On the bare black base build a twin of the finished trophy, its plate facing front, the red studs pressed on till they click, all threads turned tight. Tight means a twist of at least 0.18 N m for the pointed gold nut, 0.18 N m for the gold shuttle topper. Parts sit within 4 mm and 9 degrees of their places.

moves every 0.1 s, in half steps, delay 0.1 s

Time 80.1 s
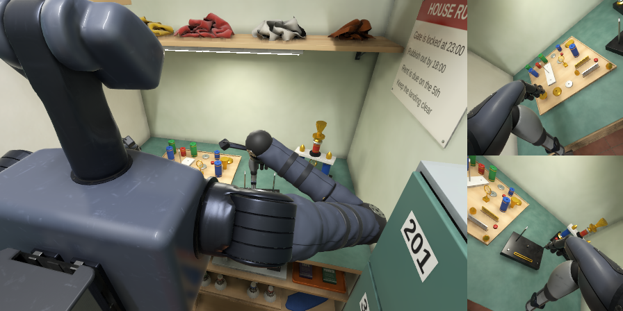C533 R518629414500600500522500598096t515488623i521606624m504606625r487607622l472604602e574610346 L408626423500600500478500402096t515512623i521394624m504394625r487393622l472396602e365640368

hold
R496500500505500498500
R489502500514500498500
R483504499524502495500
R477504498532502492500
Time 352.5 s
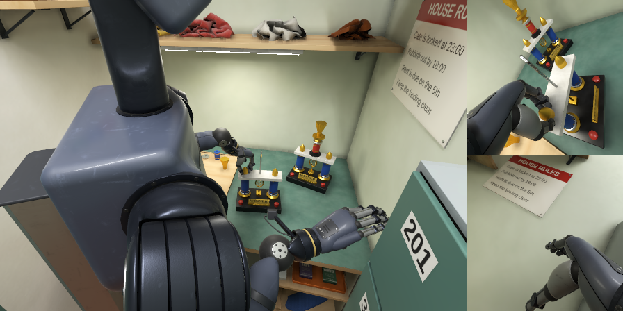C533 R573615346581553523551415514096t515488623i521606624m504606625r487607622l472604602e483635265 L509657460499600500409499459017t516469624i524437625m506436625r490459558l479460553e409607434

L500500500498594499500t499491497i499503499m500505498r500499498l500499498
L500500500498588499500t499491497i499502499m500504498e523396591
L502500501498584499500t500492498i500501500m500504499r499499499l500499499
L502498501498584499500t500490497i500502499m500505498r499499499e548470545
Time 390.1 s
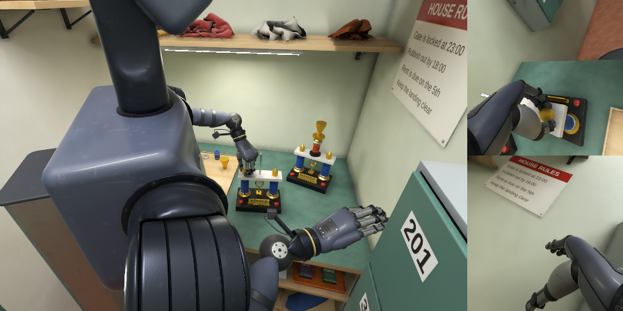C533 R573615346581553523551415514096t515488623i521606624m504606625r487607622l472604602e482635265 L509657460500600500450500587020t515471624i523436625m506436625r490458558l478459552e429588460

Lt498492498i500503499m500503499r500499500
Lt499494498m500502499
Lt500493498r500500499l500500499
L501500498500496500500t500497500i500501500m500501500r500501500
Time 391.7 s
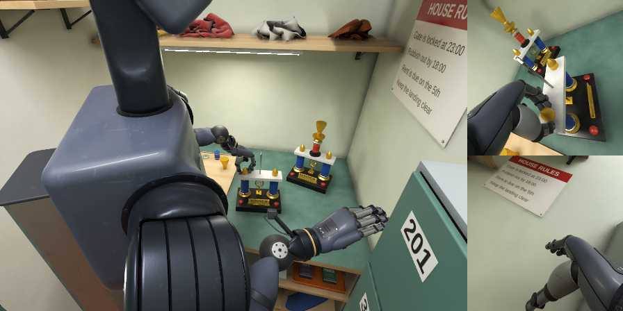C533 R573615346581553523551415514096t515488623i521606624m504606625r487607622l472604602e482635265 L509657460500600499418500443025t514473624i524434625m506433625r490459562l478459555e411614426

L503500499502406501500r500501503l500500502
L503500499502428501500
L503500499499466502500r500500502
Ll500501501
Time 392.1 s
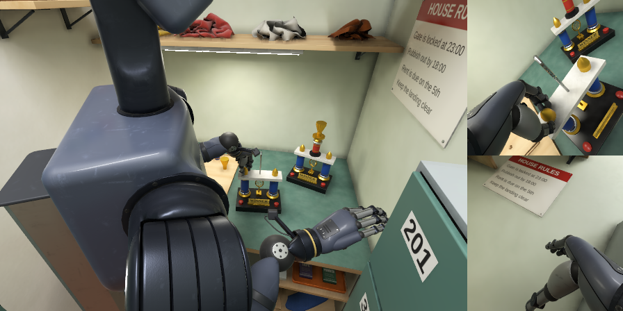C533 R574615346581554523552416514096t515488623i521606624m504606625r487607622l472604602e482635265 L510657460501600500455500411025t514473624i524433625m506433625r490460565l478459557e423627413

Li500499500l501502502
L498500499
hold
Lt501495500i500504500m500504500
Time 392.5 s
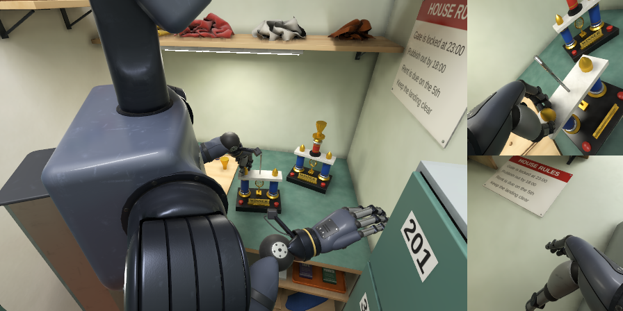C533 R573615346581553523551415514096t515488623i521606624m504606625r487607622l472604602e482635265 L510657460500600500455500411025t514473624i524433625m506433625r490460566l479461559e424627413

hold
L500498500i500504500m500504500
Lt500501500i500504500m500499500
Lt500494499i499502500m500503499
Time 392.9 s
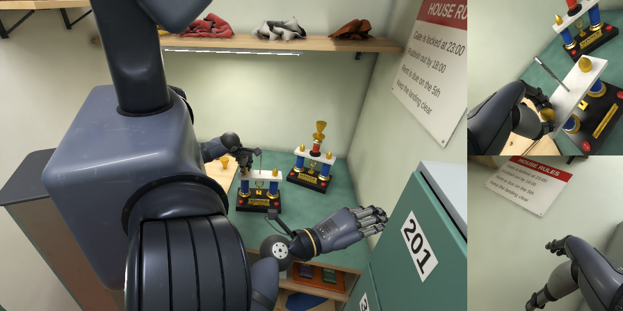C533 R573615346581553523551415514096t515488623i521606624m504606625r487607622l472604602e482635265 L510657460500600500455500411021t515472625i524437625m506435626r490460566l479461559e424627413

Lt501482495i499506498m500508497r500499498l500499498
L500500500500504500500t502477492i498508497m500511496r500500497l501500497
L500500500500516500500i499508497r500500497l501500497
L500498500500526500500t502479493i499509497m500511496r500500497l501500498
L502498501501532498500r500500497l500500498
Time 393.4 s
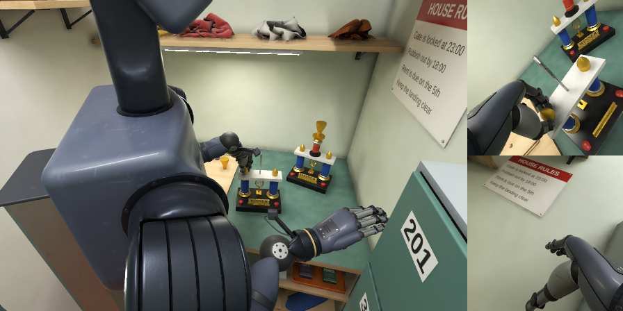C533 R573615346581553523551415514096t515488623i521606624m504606625r487607622l472604602e482635265 L509657460500600500448500414017t516469624i524437625m506436625r490460563l479461556e421625415

L502498501501530498500t500478492i498510497r500500497l500500498
L500498500500518500500t500474490i498511496m499512495r500500497l500500498
Lt499472488i498512496m499513494r500499497l500499498
Lt498471488i498513496m499514494l500499498
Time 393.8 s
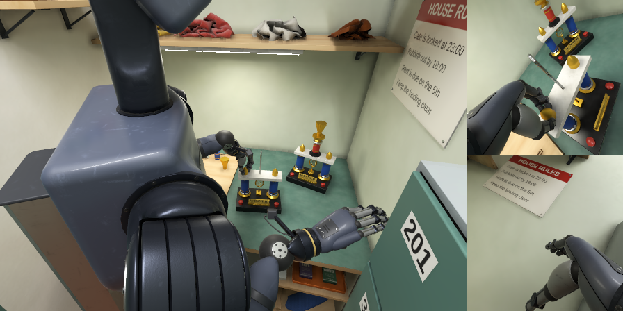C533 R573615346581553523551415514096t515488623i521606624m504606625r487607622l472604602e482635265 L509657460500600500435500424016t518469624i524438625m506437625r491460559l479460554e417622418

hold
L502498501500502500500r499499499l500499499
L502498501500514500500
L500498500500528500500
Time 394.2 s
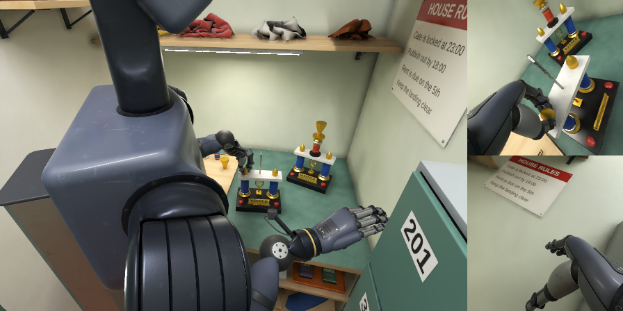C533 R573615346581553523551415514096t515488623i521606624m504606625r487607622l472604602e482635265 L510657460500600500432500427015t518469624i524439625m505438625r490459557l478459552e416621419

L500498500500534500500t497471488m500513494r500498499l500499499
L500498500500530500500
L500498500500518500500
hold
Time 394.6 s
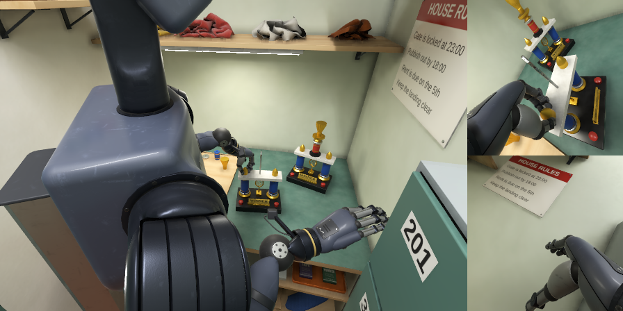C533 R573615346581553523551415514096t515488623i521606624m504606625r487607622l472604602e482635265 L509657460500600500419500442015t519468624i524438625m505438625r490457556l478458551e412615425

Lt495472488
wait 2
L502498501500504500500t494472488
L502498501500514500500
L502498501500526500500
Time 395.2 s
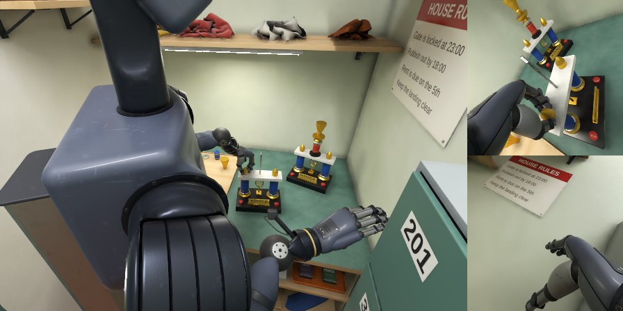C533 R573615346581553523551415514096t515488623i521606624m504606625r487607622l472604602e482635265 L510657460500600500417500444015t518468624i524438625m505438625r490457556l478458551e411614426

L502498501500532500500t493472488
L500498500498532499500
L501498503498522499500t492472488m501512495
hold
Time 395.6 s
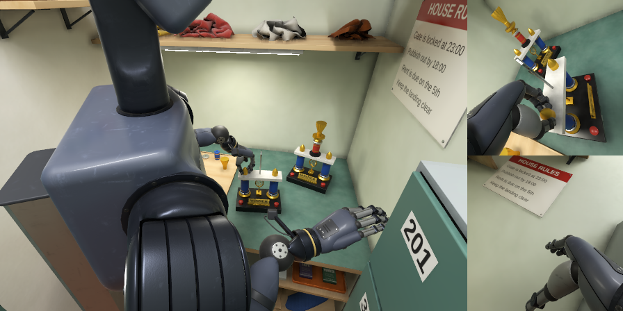C533 R573615346581553523551415514096t515488623i521606624m504606625r487607622l472604602e482635265 L509657460500600500407500462015t519468624i524438625m505438625r490457556l478458551e409608433

hold
L502498501500514500500t490473488i498512495m500511495
L502498501500528500500
L501498503500534500500
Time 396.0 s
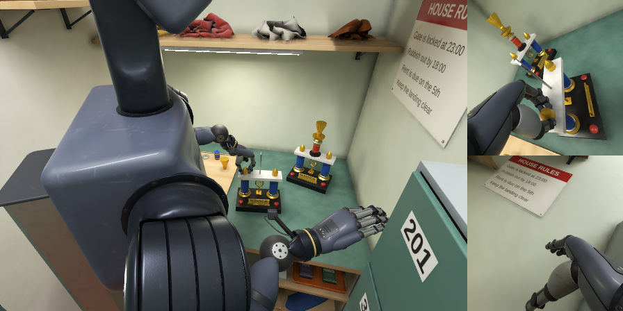C533 R573615346581553523551415514096t515488623i521606624m504606625r487607622l472604602e482635265 L510657460500600500405500469015t518469624i524439625m506438625r490457556l478458551e408604436

L501498503500532500500
L501498503500520500500t490471488m500512495
hold
hold
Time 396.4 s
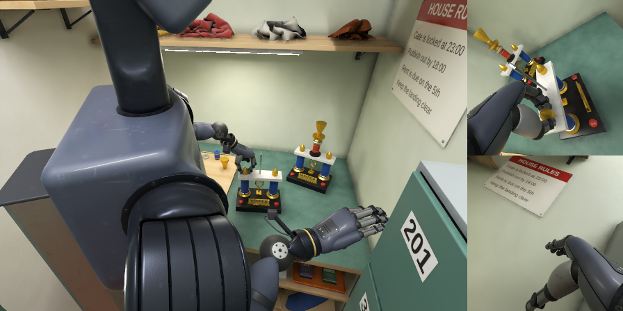C533 R573615346581553523551415514096t515488623i521606624m504606625r487607622l472604602e482635265 L510657460500600500401500486015t518469624i524438625m506438625r490457556l478458551e408599441

L501498503500516500500
L501498503500528500500t489472487
L501500503500534500500e509458539
L500500504500532500500t489472488i499510497m500513494
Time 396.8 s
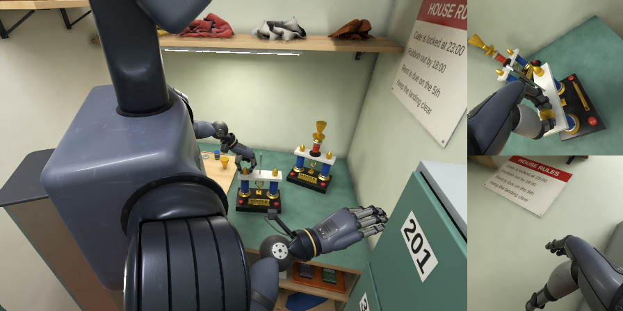C533 R573615346581553523551415514096t515488623i521606624m504606625r487607622l472604602e482635265 L509657459500600500400500499014t518468624i524440624m506437626r490457556l478458551e409594446

L502498505500520500500
hold
hold
Lt495480493i498506498m500510496
